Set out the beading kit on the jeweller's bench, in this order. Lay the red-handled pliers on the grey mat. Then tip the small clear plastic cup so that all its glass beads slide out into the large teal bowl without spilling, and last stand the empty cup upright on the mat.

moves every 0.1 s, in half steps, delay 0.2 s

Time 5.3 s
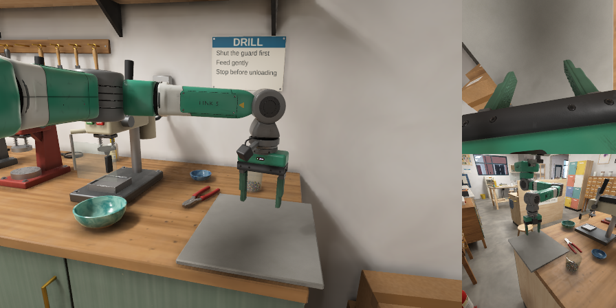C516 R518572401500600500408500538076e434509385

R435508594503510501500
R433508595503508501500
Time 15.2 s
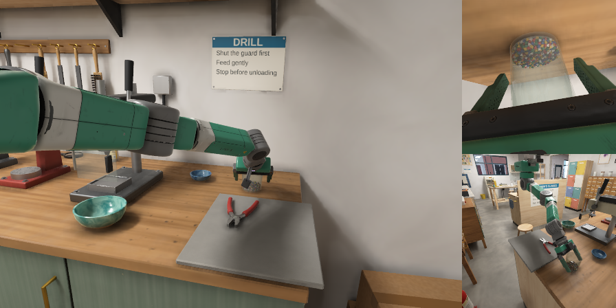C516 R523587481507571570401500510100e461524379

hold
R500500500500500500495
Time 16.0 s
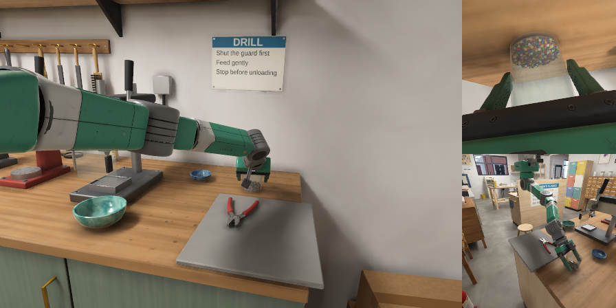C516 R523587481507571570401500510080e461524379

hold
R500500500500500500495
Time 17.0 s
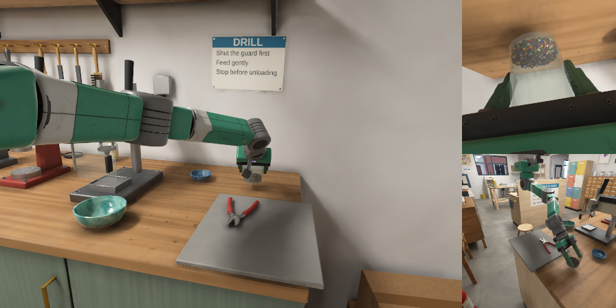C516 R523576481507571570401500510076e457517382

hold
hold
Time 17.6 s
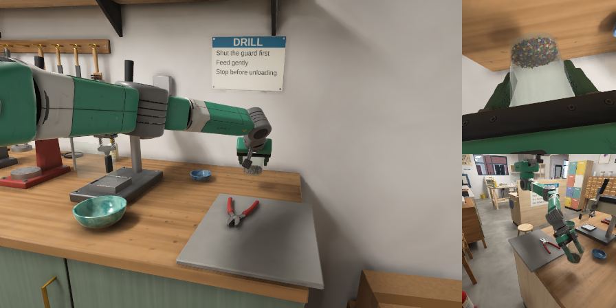C516 R523572481507571570401500510076e456515382

R421482439493484499500e398472512
R410486430489474500500e406472504
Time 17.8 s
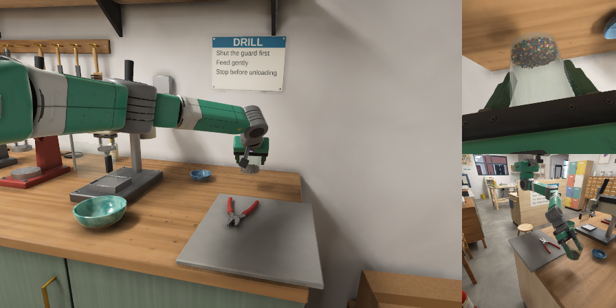C516 R516569476505571570400500507076e445512384

R405492428485466500500e421482500
R409494427484462498500e430484496
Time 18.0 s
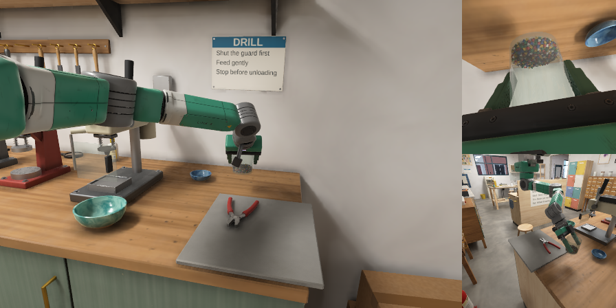C516 R508568470500573569400500500076e435510385

R409498429484460498500e438490494
R409500429484460498500e442492493
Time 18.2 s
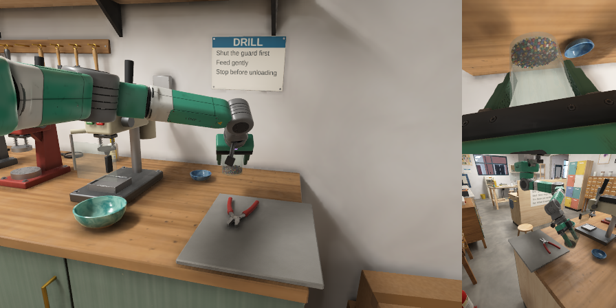C516 R499567463493576564401501488076e427508385

R412504430484460498500e443498490
R412504430485460496500e440498487
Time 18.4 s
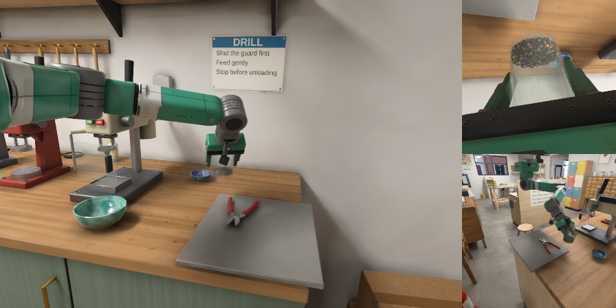C516 R490567456485579559403501475076e421507384

R411506428485460496500e438504484
R413508427486460493500e435510481
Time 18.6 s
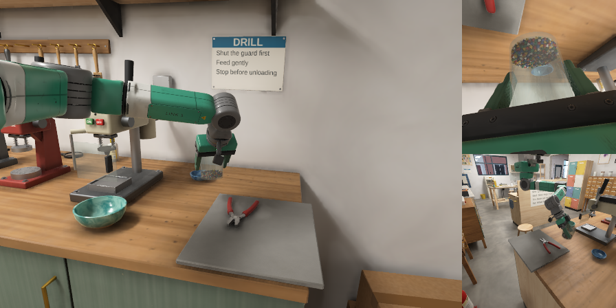C516 R481567449479582553407501462076e415507383

R415508426486460493500e433512477
R413508427486460493500e431514473
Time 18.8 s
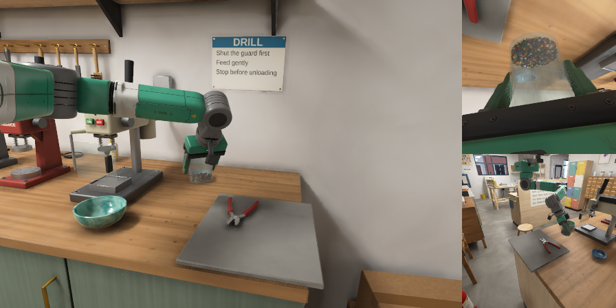C516 R473567442474585546413501450076e409508381

R413504427485458491500e430508470
R413506427487458490500
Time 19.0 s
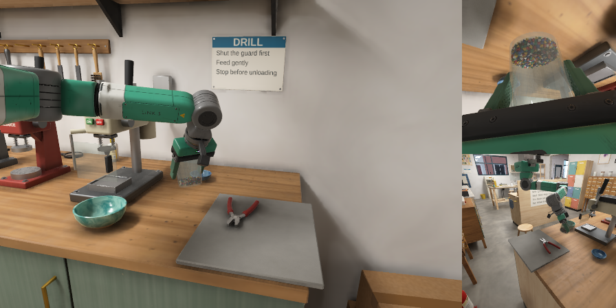C516 R465568435471587539420501440076e402509379

R415508426489460490500e426500461
R413506422491462489500e420486452
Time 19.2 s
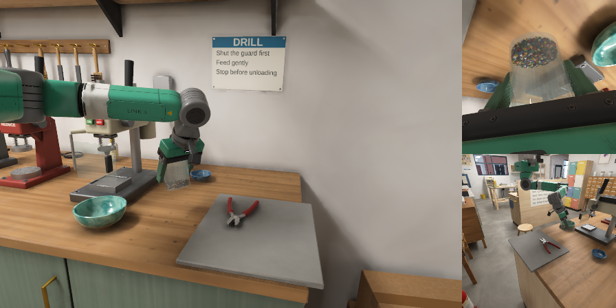C516 R458569430469589533427500432076e399510377

R411506423491464489500e419488446
R416506428492470492500e419500440
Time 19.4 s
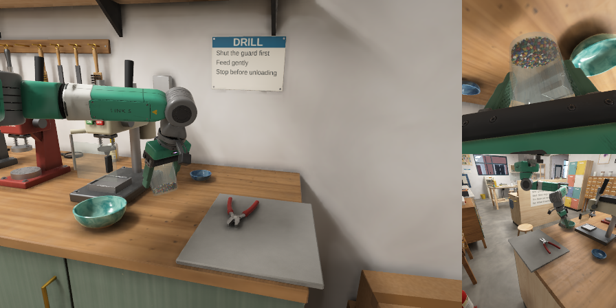C516 R448569421469592525439501421076e387509371

R423506435493480494500e430508441
R438502449497488497500e442502447
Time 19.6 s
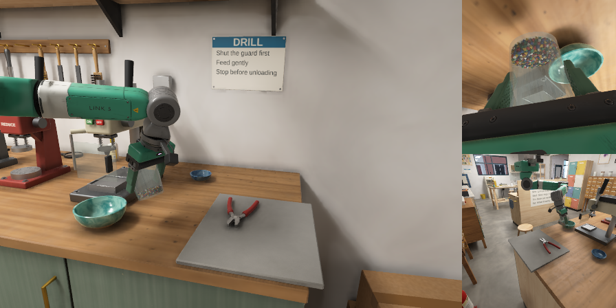C516 R439570414470593520448501415076e379509365

R455502463e458500460
R476502480
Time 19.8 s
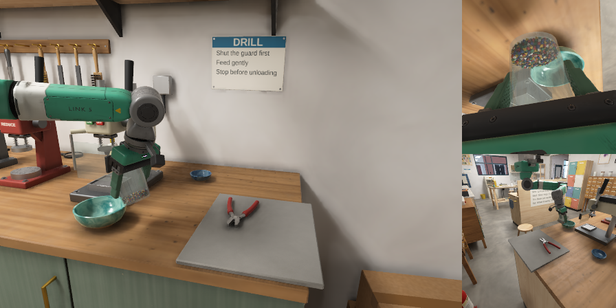C516 R433570408470594517451501413076e373510360

hold
hold
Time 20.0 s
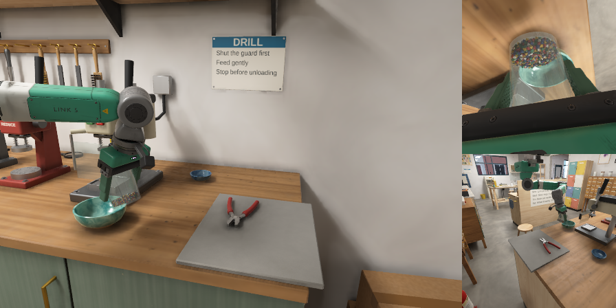C516 R430570406470594517452501412076e371509358

hold
hold
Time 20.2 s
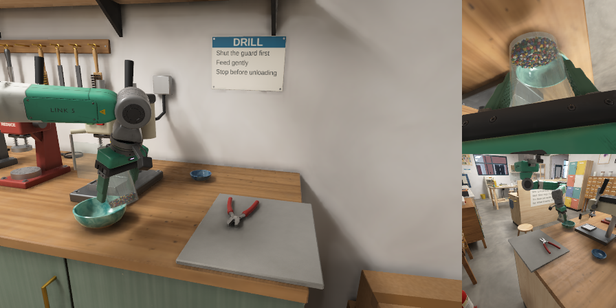C516 R430571406470594517452500412076e370510357

hold
R504500500495498489500
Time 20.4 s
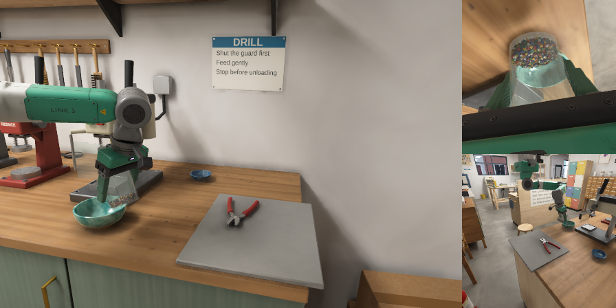C516 R430571406470594517452500412076e370510357

R506504499488496479500
R508508499484492470500
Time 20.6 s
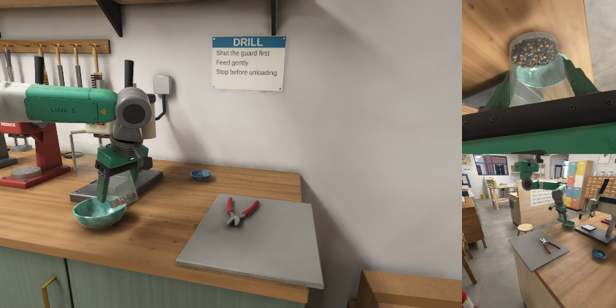C516 R430571406470594516452500412076e370510357

R509512500484492468500
R510512502484492463500
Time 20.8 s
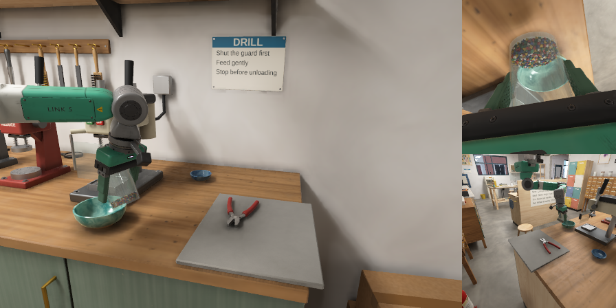C516 R431572406480598510454500411076e369513355

R508512503484492463500e486538473
R507510501484492463500e485536472
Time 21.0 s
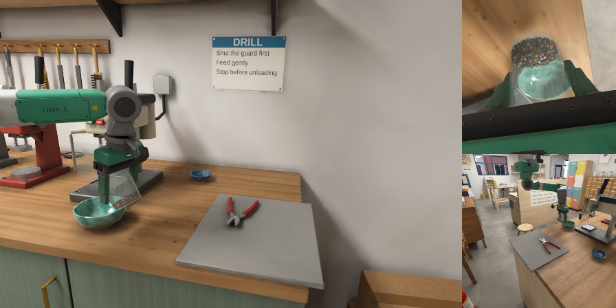C516 R432573406492600504457500410076e367517352

R507508501484492463500e488538473
R506504504486492463500e492544473
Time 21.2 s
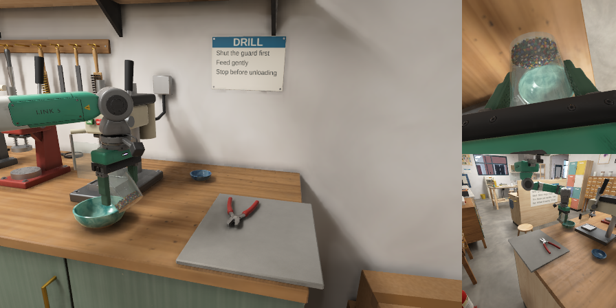C516 R433574406504600498459500409076e366521350

R504502505486492463500
R502502505487492462500
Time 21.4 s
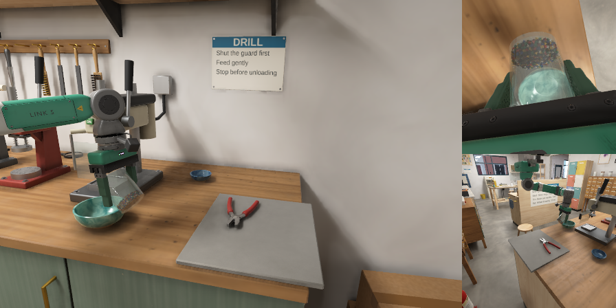C516 R433574406517598493462500408076e365525347

R502502504488492464500
R500500504489492465500
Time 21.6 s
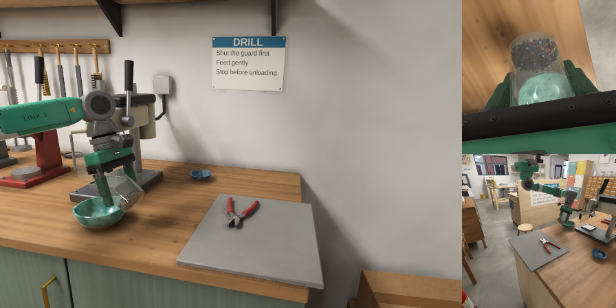C516 R434575407529595489464500407076e365529345

R500498504488492468500e501530482
R498496505489494470500
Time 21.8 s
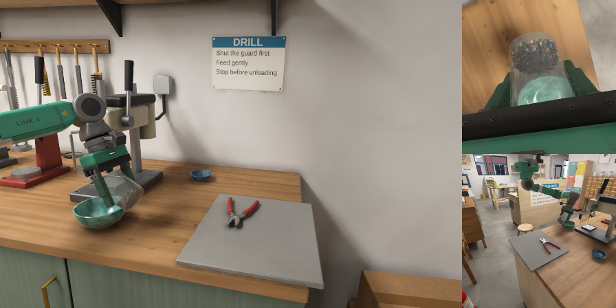C516 R434575407541590486467500406076e365534342

R498496505492494471500
R498496505492494473500
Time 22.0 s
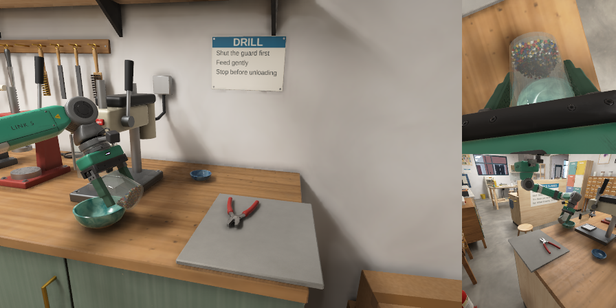C516 R434574408548586484469500405076e365535341

R498496505493494475500
R497494503493494475500
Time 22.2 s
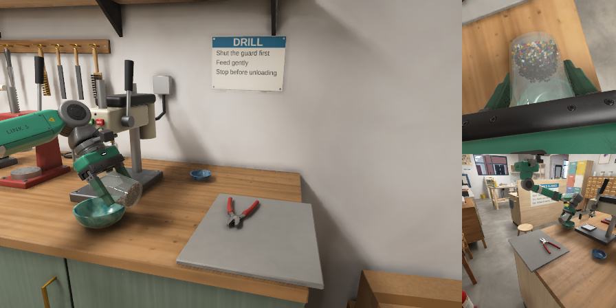C516 R433574408557581483471500404076e365538340

R497494503494496476500
R497494503495496478500
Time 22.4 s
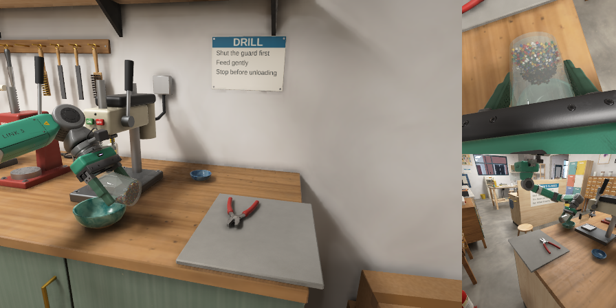C516 R433573409565574482473500404076e366542338

R495492504495496478500
R495492504494494476500
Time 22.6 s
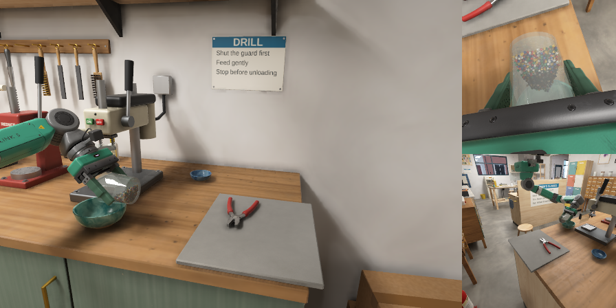C516 R433573409571568481474500403076e367544337

R493492505494494476500
R495492504494496476500
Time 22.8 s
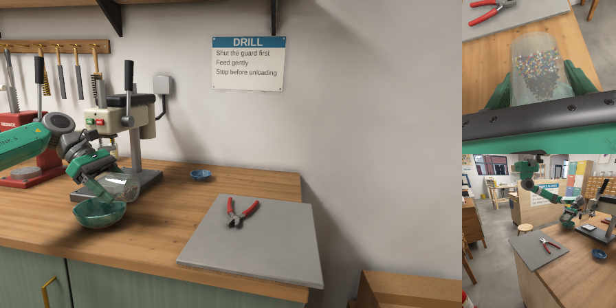C516 R432572409576562481476500403076e368546337

R495492504495496478500e506514493
R495492502495496478500e506514493
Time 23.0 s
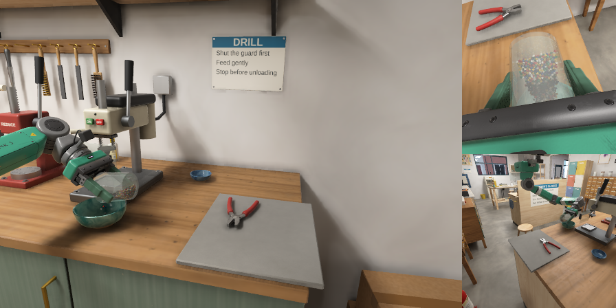C516 R432571410581555482478500402076e369548336

R493492503495494478500e508516492
R493492503496494476500e510520493
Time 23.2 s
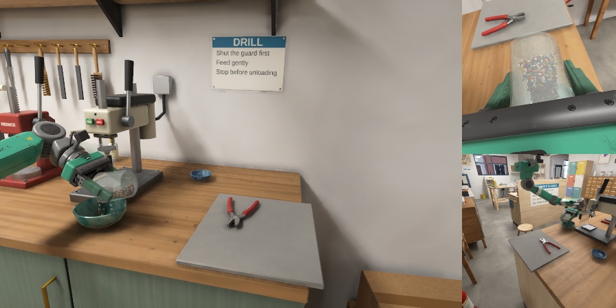C516 R431571410585549482479500402076e369550335

R493492505497494477500
R493494505497496477500
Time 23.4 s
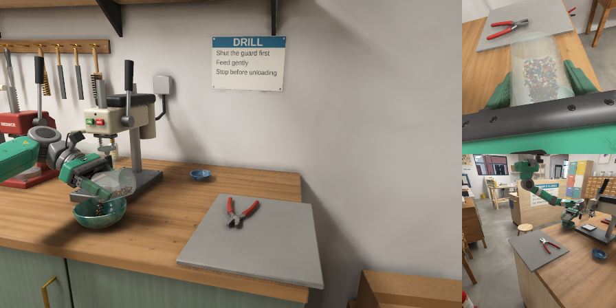C516 R431570410588543483481500402076e370551335

R493494505497496477500
R495494502497496479500
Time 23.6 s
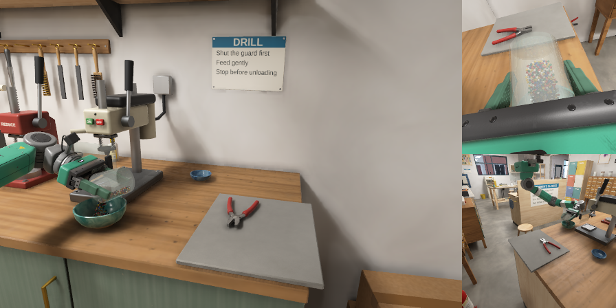C516 R430569411592535484483500401076e371553334

R494496501496496482500
hold
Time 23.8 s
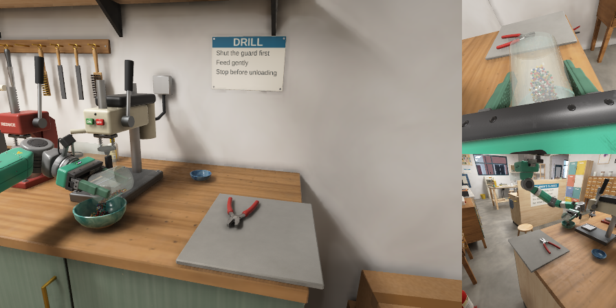C516 R429568411595527485484500401076e373555334

R498498501500500496505
hold
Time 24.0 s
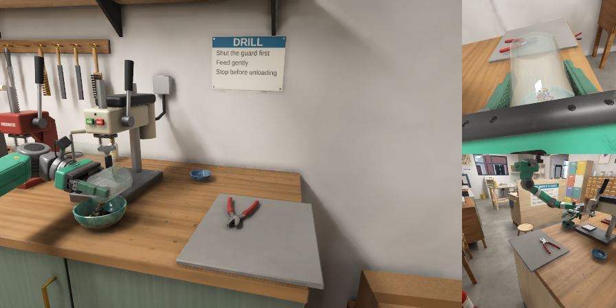C516 R428568411596523486485500401076e373557333

R500500500500500500500
hold
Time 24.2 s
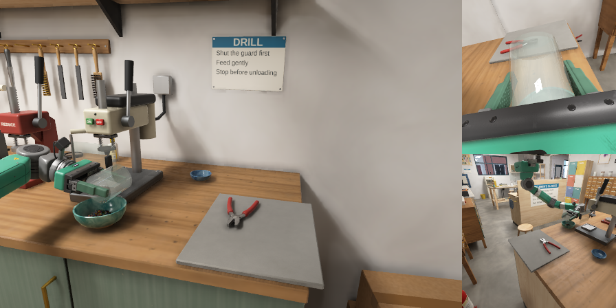C516 R429568411596523485485500401076e373556333

hold
hold
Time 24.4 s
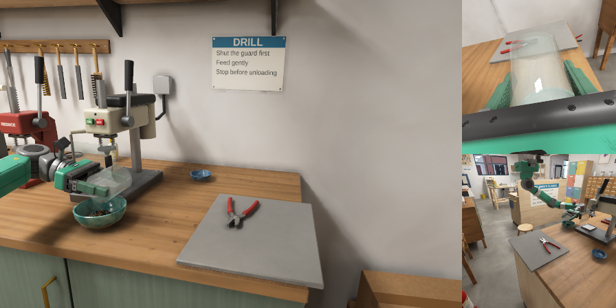C516 R429568411596523485485500401076e373557333

hold
hold
